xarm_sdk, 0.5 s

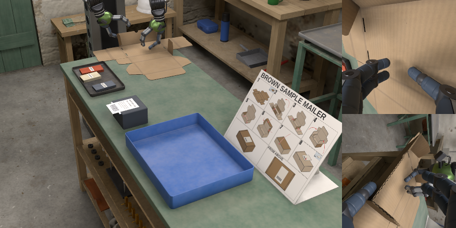R 439 -78 932, 38 75 -55, 25 49 84, 75, tips 0 -47 145, 12 45 147, -12 45 147. L 569 5 881, 4 -58 -82, 10 82 -57, 29, tips 0 23 145, 12 -23 147, -12 -23 147. Base. Camera 2642 -863 1878, -76 37 -54, 44 90 0
right.set_servo_cartesian([439.4, -78.4, 932.3, 123.2, -0.1, 152.9])
right.set_gripper_position(504)
right.move_thumb(0.0, -46.6, 145.5)
right.move_index(11.5, 45.3, 146.7)
right.move_middle(-11.5, 45.1, 146.9)
left.set_servo_cartesian([569.1, 4.9, 881.0, -145.1, 5.2, 176.7])
left.set_gripper_position(197)
left.move_thumb(0.0, 23.4, 145.0)
left.move_index(11.5, -22.9, 146.8)
left.move_middle(-11.5, -22.8, 146.8)
base.move(0.0, 0.0, 0.0)

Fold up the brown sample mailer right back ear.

right.set_servo_cartesian([464.0, -78.5, 943.3, 123.1, -0.2, 153.0])
right.move_thumb(0.0, -46.4, 145.6)
right.move_index(11.5, 45.7, 146.8)
right.move_middle(-11.5, 45.4, 146.9)
left.set_servo_cartesian([567.5, 7.6, 869.7, -145.1, 4.9, 176.7])
left.set_gripper_position(419)
left.move_thumb(0.0, 56.0, 147.0)
left.move_index(11.5, -23.6, 146.4)
left.move_middle(-11.5, -23.5, 146.4)
base.move(0.1, 0.0, 0.0)
